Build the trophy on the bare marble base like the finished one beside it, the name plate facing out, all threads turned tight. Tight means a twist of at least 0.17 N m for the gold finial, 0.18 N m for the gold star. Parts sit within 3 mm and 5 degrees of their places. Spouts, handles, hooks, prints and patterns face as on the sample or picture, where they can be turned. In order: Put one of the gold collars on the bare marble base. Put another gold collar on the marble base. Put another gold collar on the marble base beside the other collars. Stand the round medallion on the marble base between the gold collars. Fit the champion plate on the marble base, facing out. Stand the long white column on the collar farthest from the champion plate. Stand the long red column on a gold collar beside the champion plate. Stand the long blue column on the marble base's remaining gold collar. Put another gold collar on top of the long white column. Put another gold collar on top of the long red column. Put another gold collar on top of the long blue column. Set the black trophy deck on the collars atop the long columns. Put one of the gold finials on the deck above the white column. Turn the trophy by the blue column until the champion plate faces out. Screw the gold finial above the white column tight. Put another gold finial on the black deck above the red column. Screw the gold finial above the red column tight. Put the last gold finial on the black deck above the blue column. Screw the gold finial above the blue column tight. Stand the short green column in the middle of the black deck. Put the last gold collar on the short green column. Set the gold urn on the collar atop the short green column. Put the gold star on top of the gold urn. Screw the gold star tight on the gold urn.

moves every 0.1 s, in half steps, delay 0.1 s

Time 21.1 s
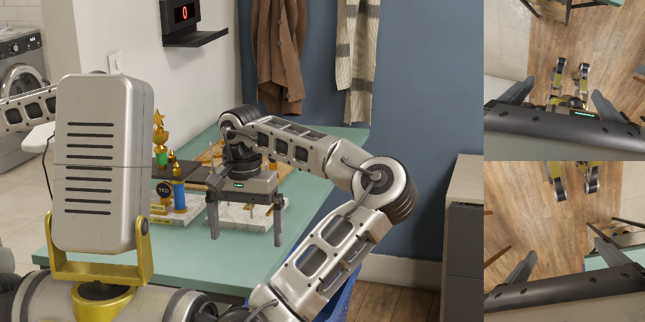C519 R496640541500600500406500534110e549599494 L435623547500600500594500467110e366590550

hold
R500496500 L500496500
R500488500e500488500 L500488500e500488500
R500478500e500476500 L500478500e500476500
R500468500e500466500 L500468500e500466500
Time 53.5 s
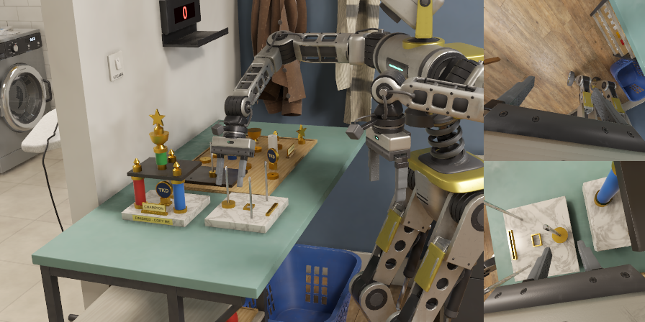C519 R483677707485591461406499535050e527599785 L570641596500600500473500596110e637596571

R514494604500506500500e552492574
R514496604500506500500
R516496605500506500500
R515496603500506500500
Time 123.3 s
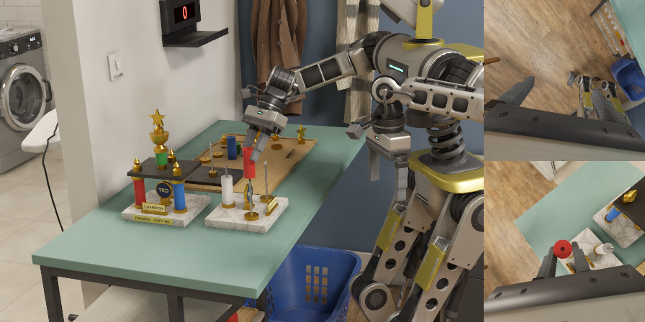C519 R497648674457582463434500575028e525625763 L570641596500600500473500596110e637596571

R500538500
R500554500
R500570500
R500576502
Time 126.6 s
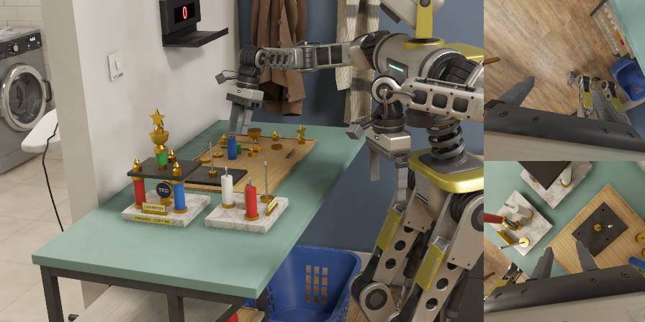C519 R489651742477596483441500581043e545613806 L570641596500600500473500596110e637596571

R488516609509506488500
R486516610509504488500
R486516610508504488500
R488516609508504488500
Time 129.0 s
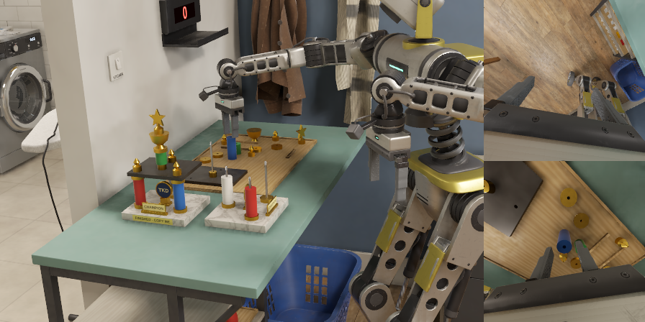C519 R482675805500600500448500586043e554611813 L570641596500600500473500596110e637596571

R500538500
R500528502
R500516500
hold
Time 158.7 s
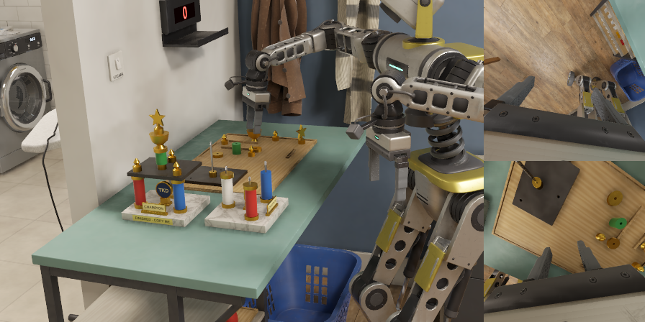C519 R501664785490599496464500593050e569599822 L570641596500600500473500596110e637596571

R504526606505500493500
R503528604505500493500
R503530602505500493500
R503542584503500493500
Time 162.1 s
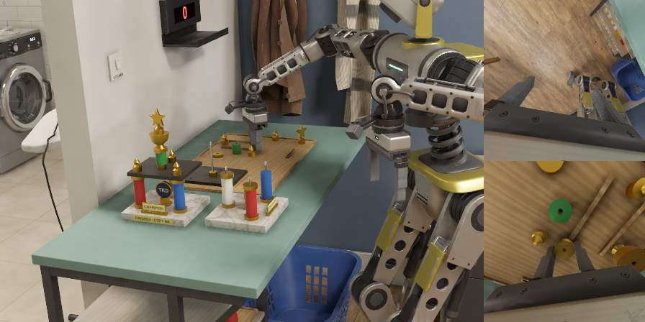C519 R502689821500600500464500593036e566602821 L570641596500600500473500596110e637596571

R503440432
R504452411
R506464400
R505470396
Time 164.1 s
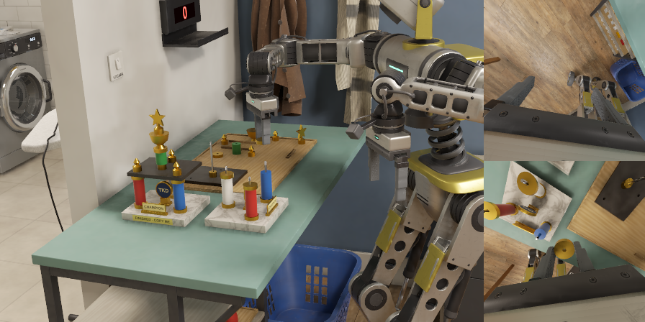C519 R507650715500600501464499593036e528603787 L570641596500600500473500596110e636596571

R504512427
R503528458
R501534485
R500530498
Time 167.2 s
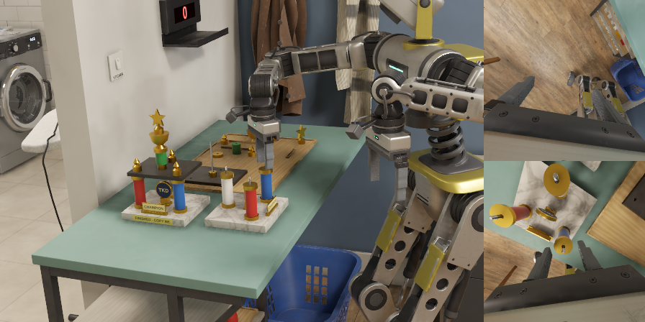C519 R508661703500600500464500593050e523609773 L570641596500600500473500596110e636596571

R444464578e519472555
R438476588
R437482590
R437486592
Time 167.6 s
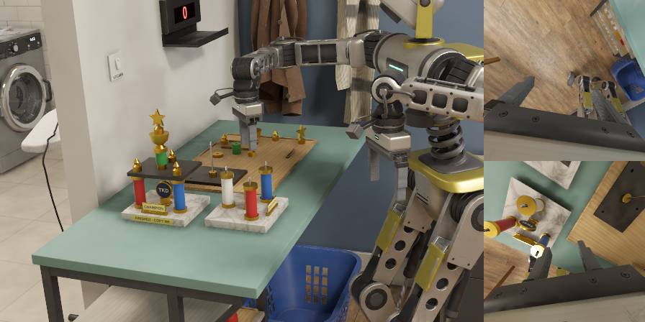C519 R496654720501600500464500593050e526604784 L570641596500600500473500596110e637596571

R435486593500500502500
R437486592
R437484590500500502472
R437484590
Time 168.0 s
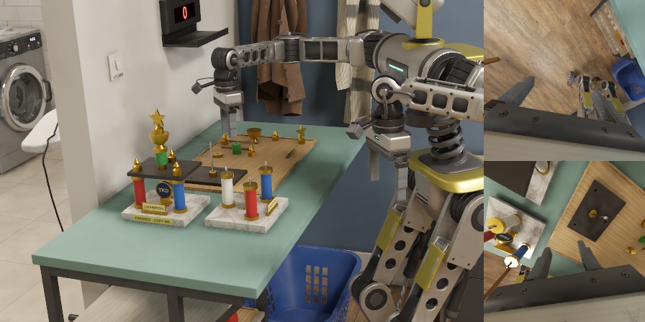C519 R482651740500600500464500593050e531602792 L570641596500600500473500596110e637596571

R442496585
R449514573
R465530551
R483538524
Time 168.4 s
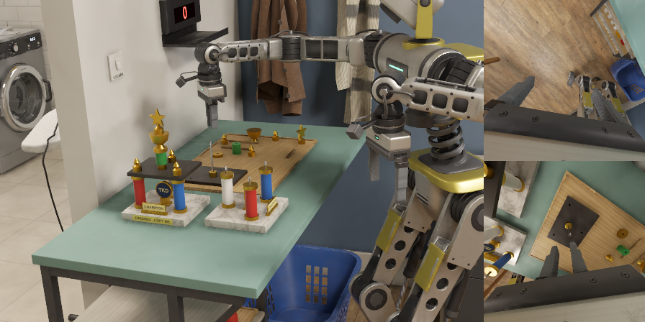C519 R470651758500600499464501593022e532602794 L570641596500600500473500596110e637596571

R495536505
R500528500
R500518500
hold
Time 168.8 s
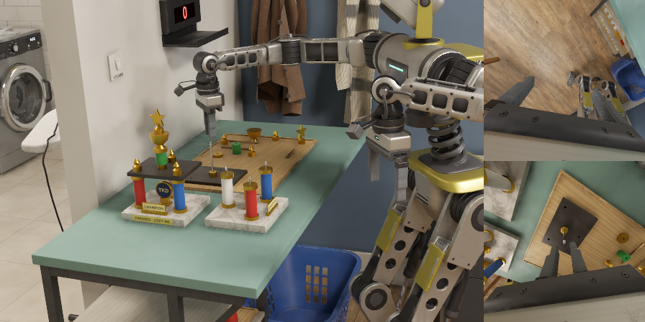C519 R469658759500600500464500593022e532604794 L570641596500600500473500596110e637596571

hold
hold
R498518498
R496540499
R498552498
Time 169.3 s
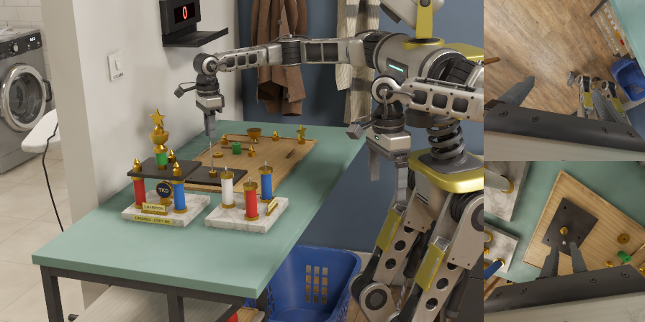C519 R469660759500600500464500593022e532605794 L570641596500600500473500596110e637596571

R498554498
R500550500
R500544502
R500534500
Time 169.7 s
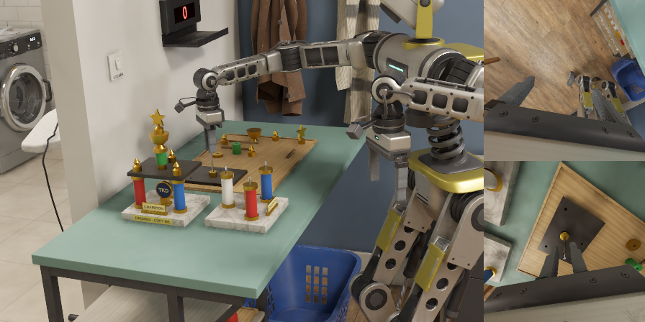C519 R468671759500600500464500593022e532609792 L570641596500600500473500596110e637596571

R500522500
R500510500
hold
hold
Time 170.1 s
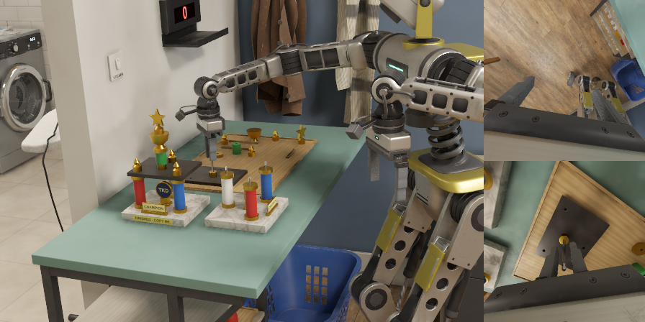C519 R468677759500600500464500593022e532611792 L570641596500600500473500596110e637596571

R500500500500500500478
hold
hold
hold
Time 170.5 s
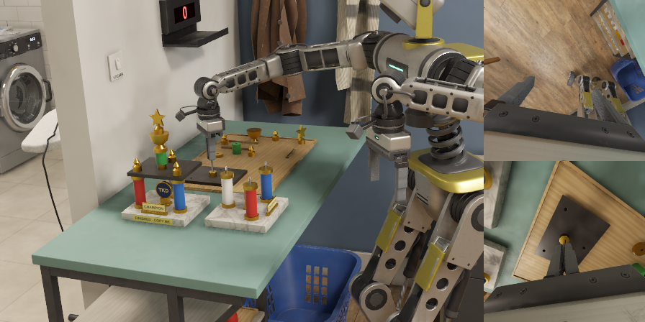C519 R468677759500600500464500593005e532611792 L570641596500600500473500596110e637596571

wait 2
R502470498
R505442493500496500500
R515424478500484500500
R528424463500472498500e499468506
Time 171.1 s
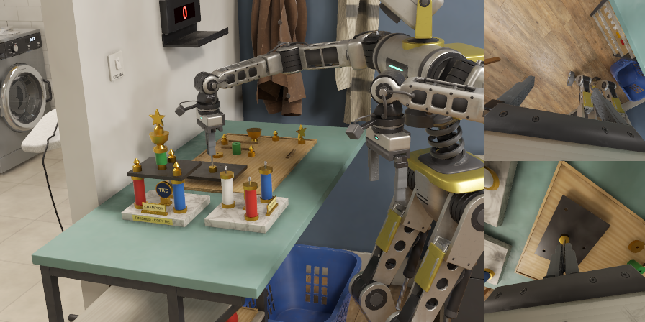C519 R469671759500600500463500593005e532609793 L570641596500600500473500596110e637596571

R534434453500464500500e497470503
R538446450500462500500
R539454448500462500500
R537452448500462500500
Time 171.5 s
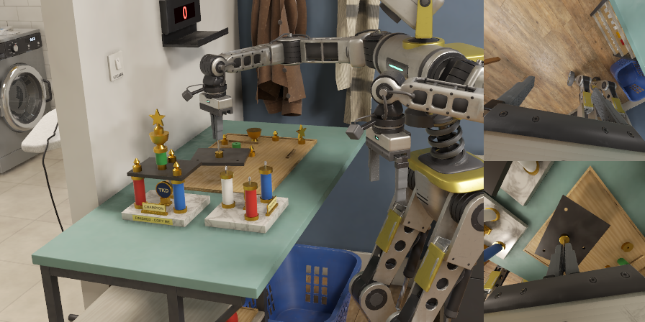C519 R476657749500600500441500581005e532603794 L570641596500600500473500596110e637596571

R537454448500462498500
R537454448500462498500
R537454448500462500500
R537454448500462500500
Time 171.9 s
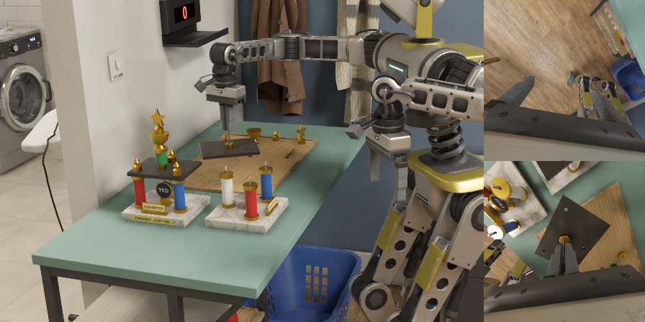C519 R484647738500600500421500561005e531600792 L570641596500600500473500596110e637596571

R535456447500462500500
R531460446500462500500
R528466442500462500500
R523472441500462500500
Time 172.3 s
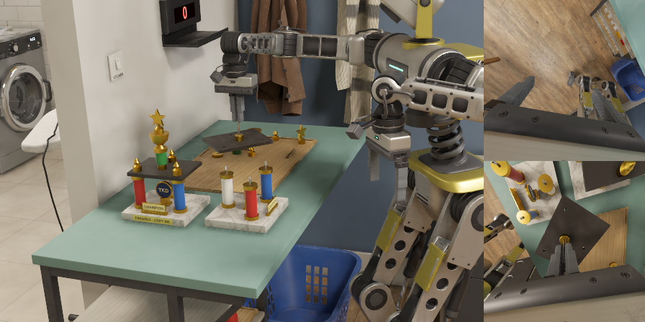C519 R491638727500600500407500536005e528597787 L570641596500600500473500596110e637596571

R517476441500462500500
R513478440500464500500
R510484438500464500500e483480451
R508488437500462500500e487468452
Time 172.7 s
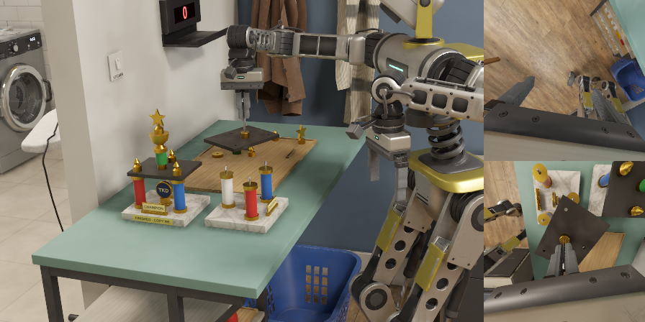C519 R496632714500600500400500508005e524595778 L570641596500600500473500596110e637596571

R503492434500462500500e488472447
R499496434500464500500
R496510437498464500500
R495524444498468500500
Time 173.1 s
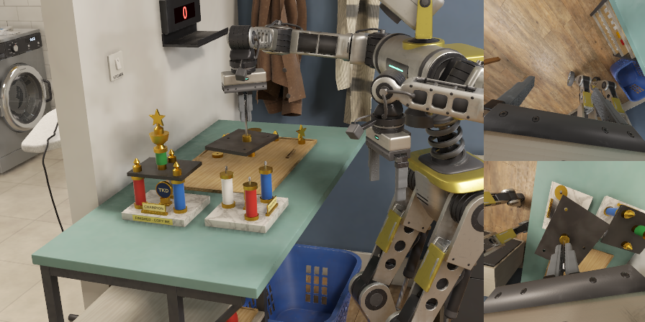C519 R496631699500600501402500479005e520590766 L570641596500600500473500596110e636596571

R498536464500480500500
R500542484500492500500
R499534496500498500500
R500522500
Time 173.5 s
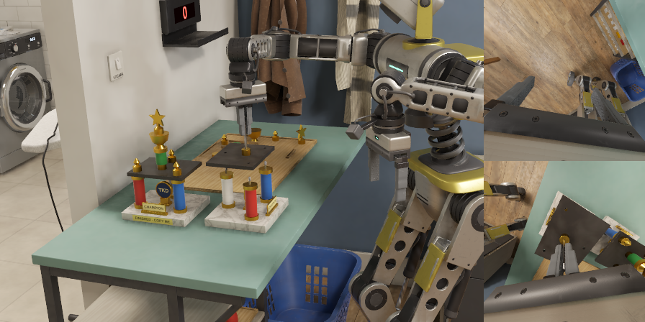C519 R496638691500600500407500464005e519593759 L570641596500600500473500596110e636596571

R500510500
hold
hold
hold
hold
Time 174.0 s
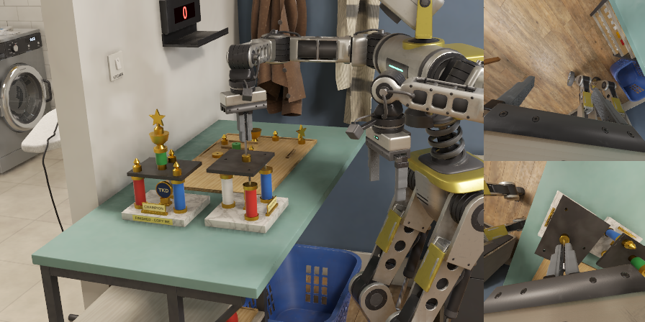C519 R496641691500600500407500464005e519595759 L570641596500600500473500596110e637596571

R502504498
R502510498500498500500
R502516498
R500520500
R500520500
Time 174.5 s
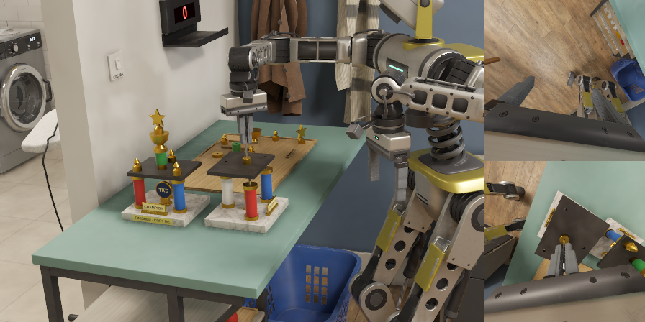C519 R496643691500600500407500463005e519596759 L570641596500600500473500596110e637596571

R500516500
hold
hold
hold
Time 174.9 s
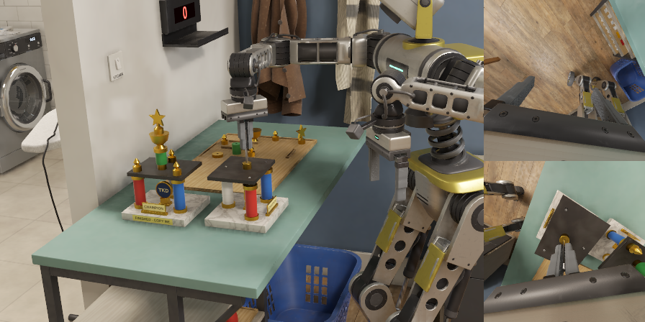C519 R496646691500600500407500463006e519597759 L570641596500600500473500596110e637596571

R500498502
R498496502
hold
R500498500
R500502500
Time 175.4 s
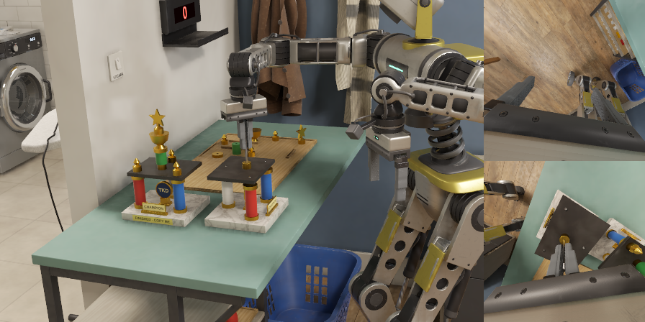C519 R496646691501600500407501463005e519597759 L570641596500600500473500596110e637596571

R500504500
R500504500
hold
hold
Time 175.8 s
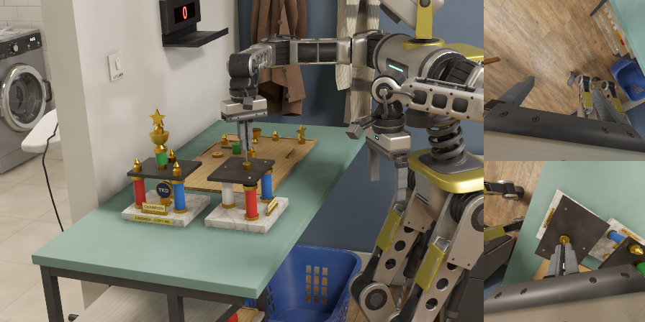C519 R496647691500600500407500463005e519597759 L570641596500600500473500596110e636596571

hold
R500504500
R500510500
R500510500
hold
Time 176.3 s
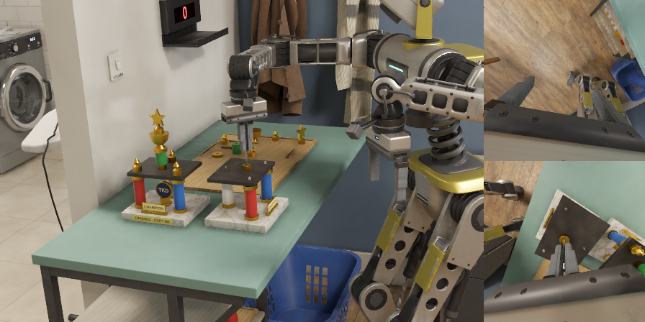C519 R496648691500600500407501463005e519598759 L570641596500600500473500596110e637596571

hold
R500500500500502502516
hold
R500500500500500500500
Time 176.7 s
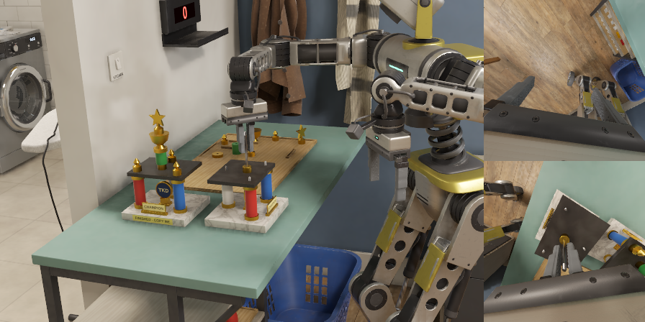C519 R496649691500600500407500463022e519598759 L570641596500600500473500596110e636596571

hold
R500496500
R500472500
R500442500
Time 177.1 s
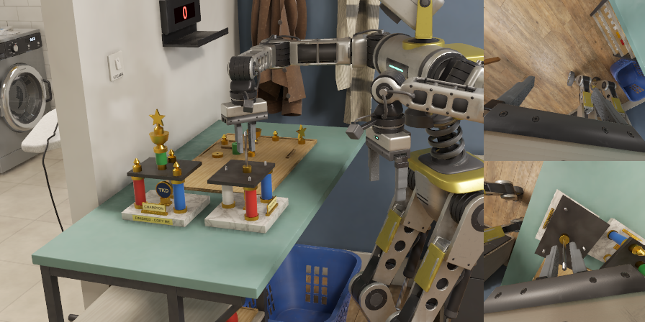C519 R496648691500600500407500463021e519598759 L570641596500600500473500596110e637596571

R501414506
R502406518500496500500
R500436553500490500500
R500480588500486500500
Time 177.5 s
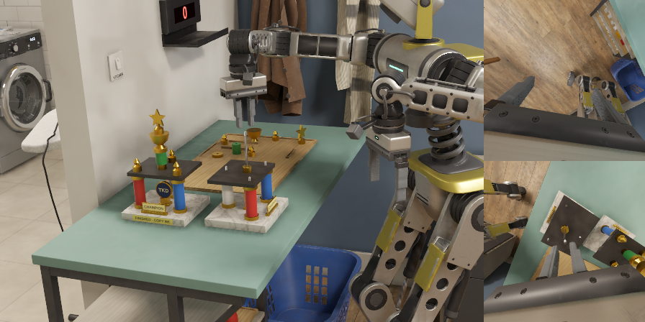C519 R496630694500600500408500461021e519591760 L570641596500600500473500596110e637596571

R499512605500484500500
R502528606502482500500
R502534606502482500500
R502536606500482498500
